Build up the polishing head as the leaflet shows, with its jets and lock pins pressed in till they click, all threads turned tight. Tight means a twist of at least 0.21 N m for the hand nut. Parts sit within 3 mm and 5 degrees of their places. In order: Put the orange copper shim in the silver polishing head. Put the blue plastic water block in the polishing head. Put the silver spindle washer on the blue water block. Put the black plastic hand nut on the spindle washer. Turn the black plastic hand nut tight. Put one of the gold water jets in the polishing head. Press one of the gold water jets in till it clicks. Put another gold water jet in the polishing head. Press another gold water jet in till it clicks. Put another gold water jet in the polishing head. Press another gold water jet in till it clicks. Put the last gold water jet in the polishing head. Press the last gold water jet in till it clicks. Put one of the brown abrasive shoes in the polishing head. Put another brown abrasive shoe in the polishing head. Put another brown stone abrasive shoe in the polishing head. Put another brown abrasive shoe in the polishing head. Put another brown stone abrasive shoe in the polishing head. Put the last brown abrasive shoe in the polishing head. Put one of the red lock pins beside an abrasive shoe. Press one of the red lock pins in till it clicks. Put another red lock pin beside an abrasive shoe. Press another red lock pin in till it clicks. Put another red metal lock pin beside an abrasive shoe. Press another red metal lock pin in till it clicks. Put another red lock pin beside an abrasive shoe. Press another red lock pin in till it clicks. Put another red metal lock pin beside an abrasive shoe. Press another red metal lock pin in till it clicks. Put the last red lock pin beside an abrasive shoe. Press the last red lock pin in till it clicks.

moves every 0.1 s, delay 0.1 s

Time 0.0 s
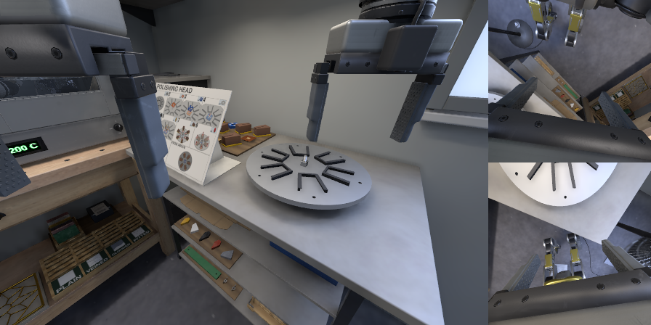C529 R546525309500600500600500498110e599483262 L475524278500600500400500502110e407489263 E501529

hold
R500498500 L500498500
R500493500e500493500 L500493500e500493500
R500487500e500486500 L500487500e500486500
R500481500e500481500 L500482500e500481500
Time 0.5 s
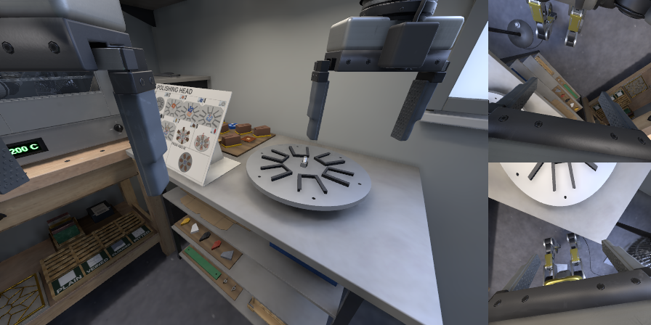C529 R546525309500600500600500498110e599484262 L475524278500600500400500502110e407490263 E501529

R500477500e499479500 L500477500e501479500
R500475500e499478500 L500475500e501478500
R500476500e499479500 L500476500e501478500
R500479500e500480500 L500478500e500479500
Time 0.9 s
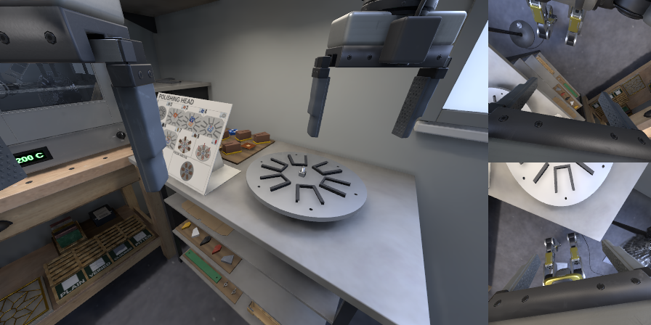C529 R546524309500600500600500498110e599484262 L475523278500600500400500502110e407490263 E501529

R500480500e500480500 L500480500e500480500
R500481500e500480500 L500481500e500480500
R500481500e500480500 L500481500e500480500
R500481500e500480500 L500481500e500480500
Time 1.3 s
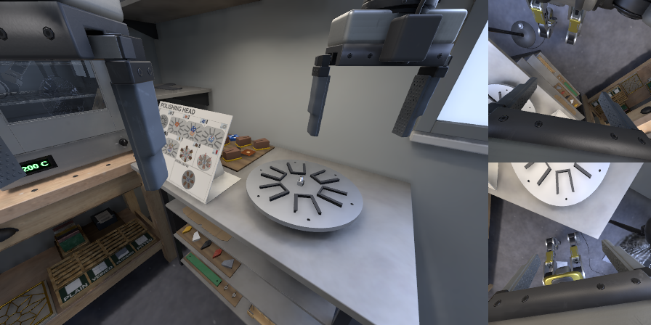C529 R546524309500600500600500498110e599484262 L475523278500600500400500502110e407490263 E501529

R500481500e501480500 L500481500e500480500
R500480500e501480500 L500480500e500480500
R500479500e500480500 L500479500e500480500
R500480500e500480500 L500480500e500480500
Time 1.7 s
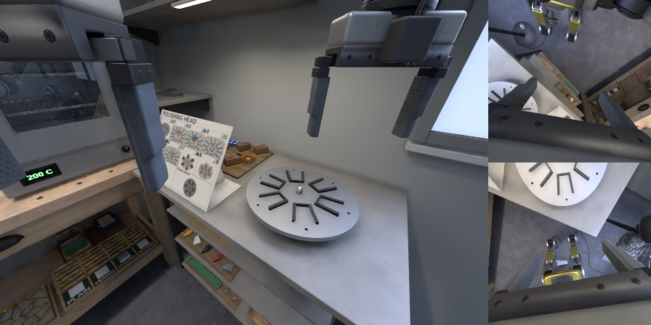C529 R546524309500600500600500498110e599483262 L475523278500600500400500502110e407489263 E501529

R500482500e500480500 L500481500e500480500
R500485500e501481500 L500485500e499481501
R500490500e502486500 L500491500e498486501
hold
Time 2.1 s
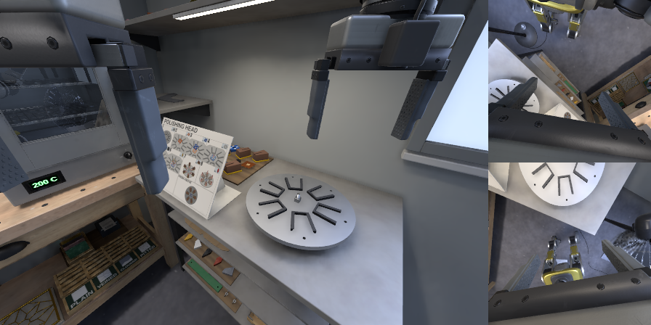C529 R546525309500600500600500498110e599483262 L475524278500600500400500502110e407489263 E501529

hold
hold
hold
hold
L500499500 E512505
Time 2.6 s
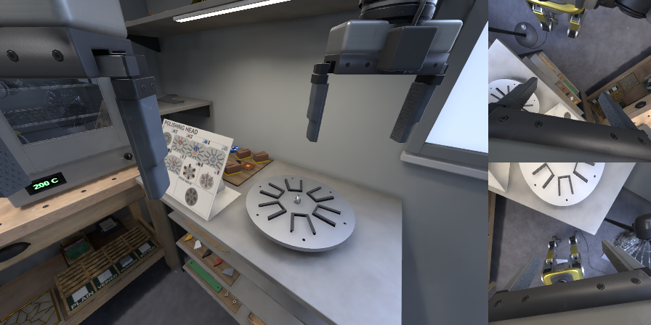C529 R546526309500600500600500498110e599483262 L475525278500600500400500502110e407489263 E501529

E539517
E570531
E590540
E589539
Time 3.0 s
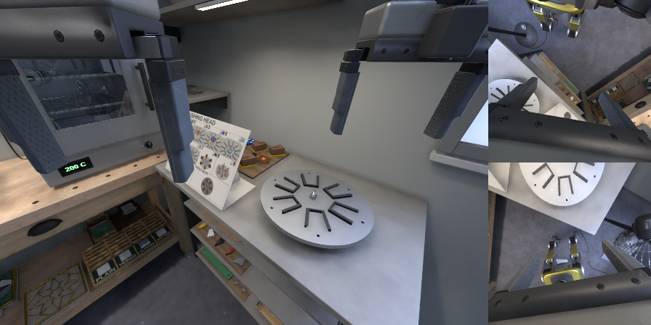C532 R557524303500600500599500485110e603482250 L482523282500600500401500515110e413488276 E509532

E566529
hold
hold
hold
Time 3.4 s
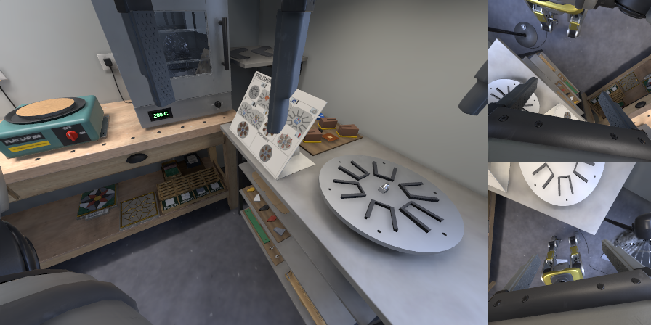C540 R578521285500600500589500455110e606479219 L501520288500600500411500545110e433485304 E527540

hold
hold
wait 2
B500500503
B500500512
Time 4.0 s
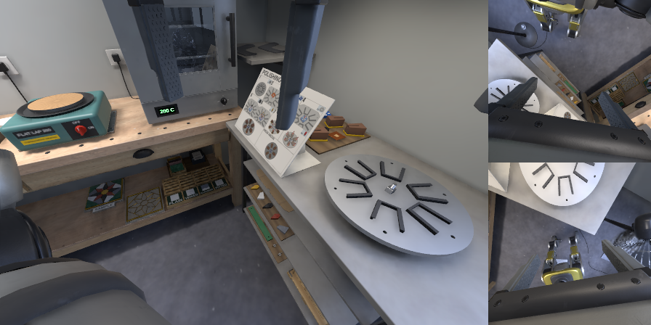C541 R579521284500600500588500453110e606479218 L502520288500600500412500547110e435484306 E528541

B500500524
L499500500 B500500536
R499500501 B500500546
B500500555
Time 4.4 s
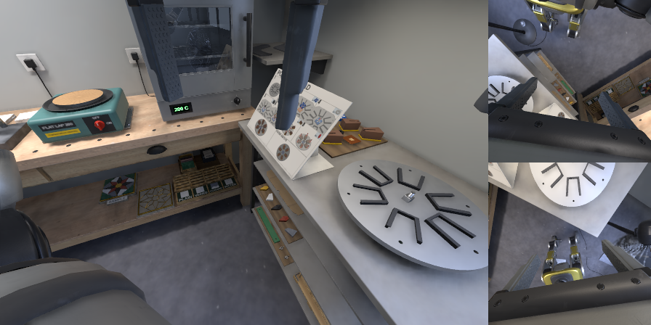C541 R579521284500600500588500453110e605479218 L502520288500600500412500547110e435484306 E528541

B500500563
L499500500 B500500569
B500500574
R499500500 B500500576
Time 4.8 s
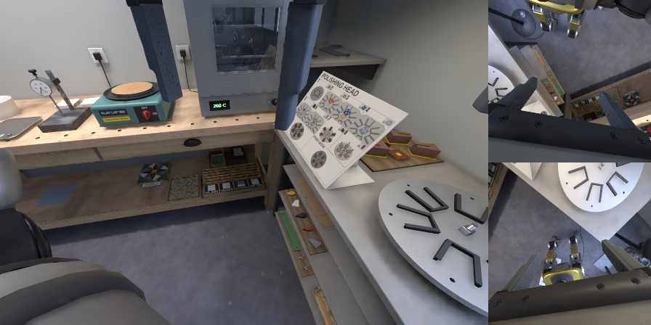C541 R579521284500600500588500453110e605478215 L502520288500600500412500547110e437485308 E528541

B500500577
B500500575
B500500572
B500500567
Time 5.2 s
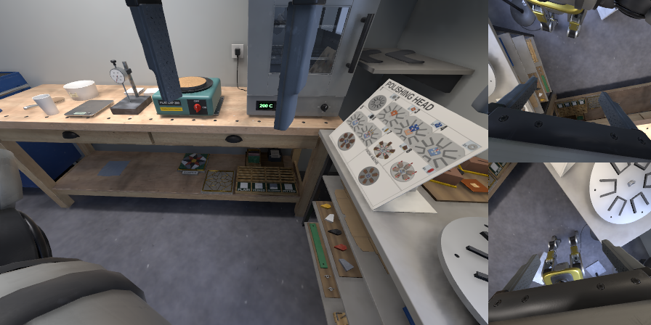C541 R579521284500600500588500453110e605478218 L502520288501600500412500547110e434485306 E528541

B500500561
B500500552
B500500542
R501500499 L501500500 B500500532
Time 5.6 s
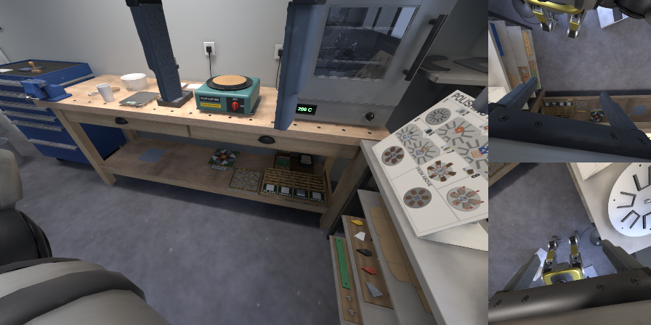C541 R579521284500600500588500453110e605478218 L502520288501600500412500547110e435485306 E528541

B500500520
B500500509
R501500499 L501500500 B504500501
B511500499
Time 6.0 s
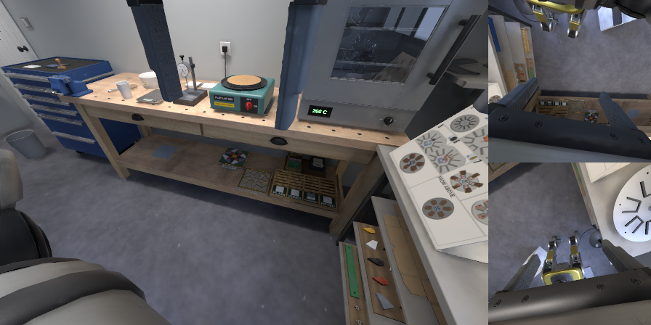C541 R579521284500600500588500453110e606479218 L502520288501600500412500547110e435485306 E528541

B521500499
R501501503 B530500500
B538500500
B545500500
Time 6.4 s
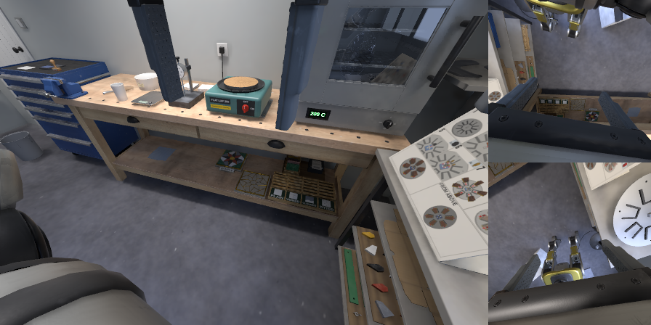C541 R579521284500600500588500453110e605479216 L502520288501600500412500547110e434485304 E528541

B551500500
B556500499
B561500499
B565500499
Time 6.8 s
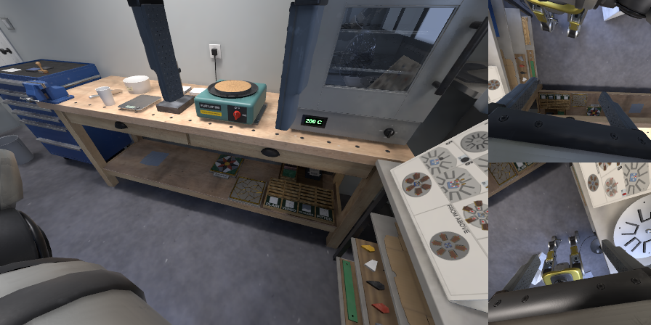C541 R579521284500600500588500453110e604479215 L502520288500600500412500547110e433484303 E528541

B568500500
B569500500
B569500499
B568500499
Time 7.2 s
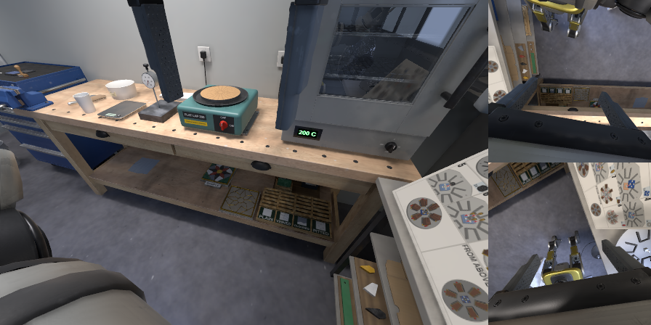C541 R579521284500600500588500453110e606479218 L502520288500600500412500547110e435484306 E528541

B566500499
B563500499
B558500500
B553500500
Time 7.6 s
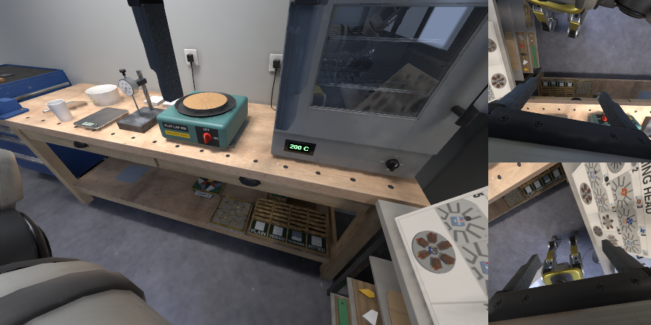C541 R579521284500600500588500453110e604479215 L502520288500600500412500547110e433484303 E528541

B546500499
B539500499
B532500500
B524500500
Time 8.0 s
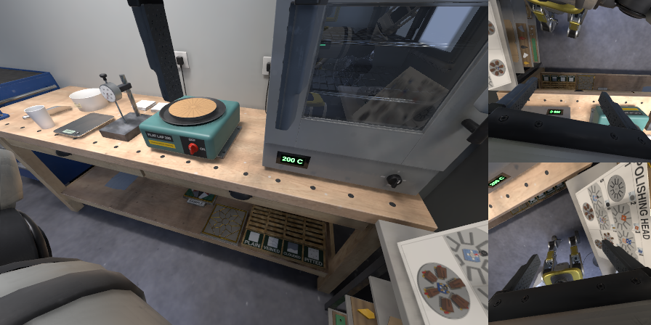C541 R579521284500600500588500453110e605479216 L502520288500600500412500547110e434484304 E528541

B515500500
hold
R499499498 B501500498
B500500495
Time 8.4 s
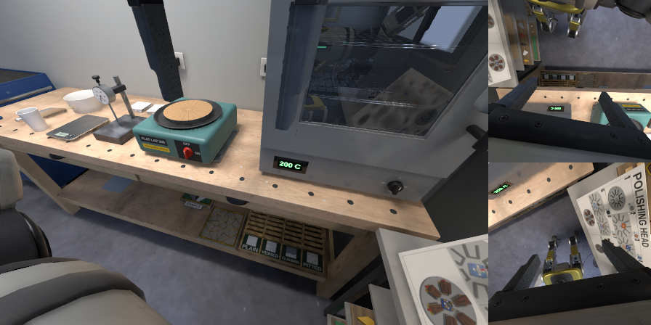C541 R579521284500600500588500453110e606479218 L502520288500600500412500547110e435484306 E528541

B500500491
B501500487
B501500483
B501500480
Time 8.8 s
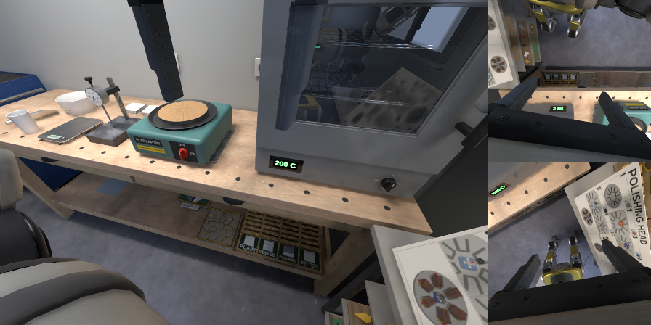C541 R579521284500600500588500453110e606479218 L502520288500600500412500547110e435485306 E528541

B501500476
B502500472
B502500468
R501500500 L501500500 B501500465
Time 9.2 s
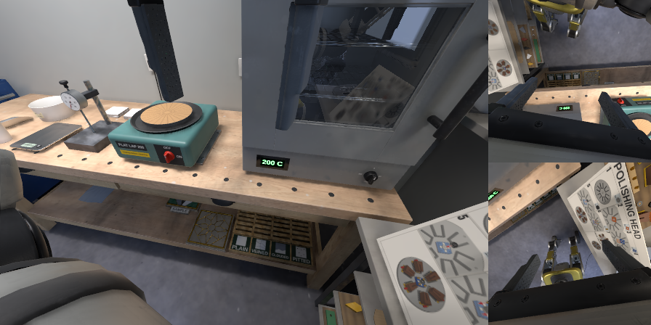C541 R579521284500600500588500453110e606479219 L502520288500600500412500547110e434485305 E528541

B501500461
R500500499 B502500458
B502500455
B502500451
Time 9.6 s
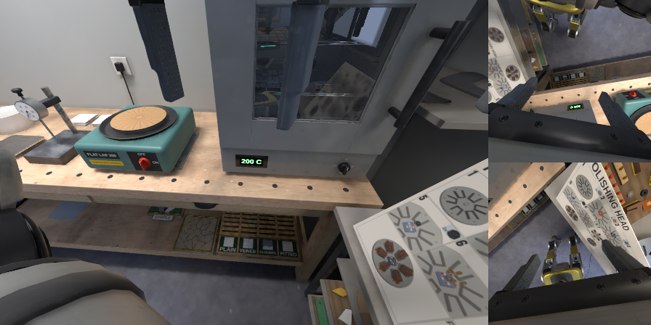C541 R579521284500600500588500453110e606479217 L502520288500600500412500547110e435484306 E528541

B502500448
B502500445
B502499442
B502499439
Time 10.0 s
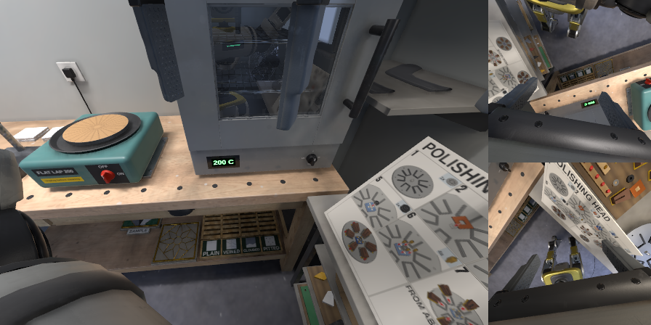C541 R579521284500600500588500453110e606479220 L502520288500600500412500547110e433484304 E528541

R501500499 B502500436
B503500434
B503500432
B503500429
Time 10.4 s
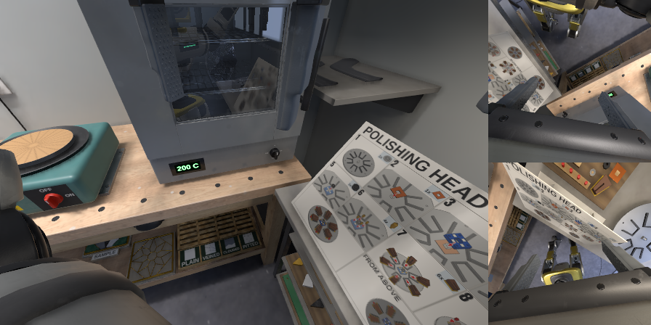C541 R580521283500600500588500453110e606479217 L502520288500600500412500547110e435484306 E528541

B502500427
B503500425
B503500423
B503500421
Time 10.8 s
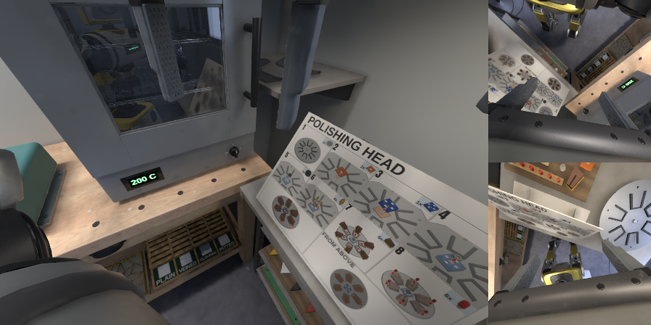C541 R580521283500600500588500453110e606479220 L502520288500600500412500547110e432484304 E528541

B503499420
B503499419
B503500417
B503500416
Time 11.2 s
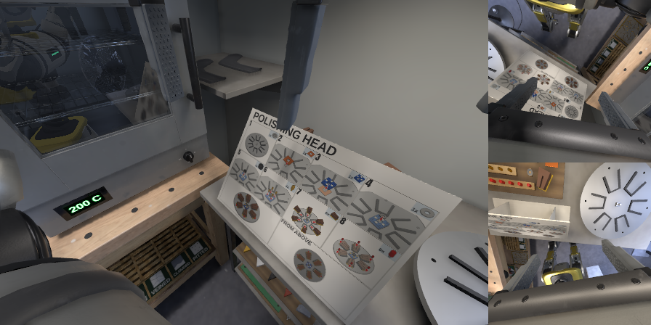C541 R580521283500600500588500453110e606479220 L502520288500600500412500547110e432484303 E528541

L500500500 B503500415
B503500414
B504500414
B504500414
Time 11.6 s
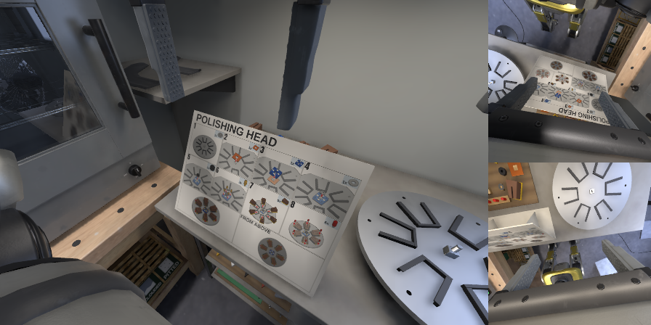C541 R580521283500600500588500453110e606479221 L502520288500600500412500547110e432484303 E528541

B503500413
B503499413
B503499413
B503500414
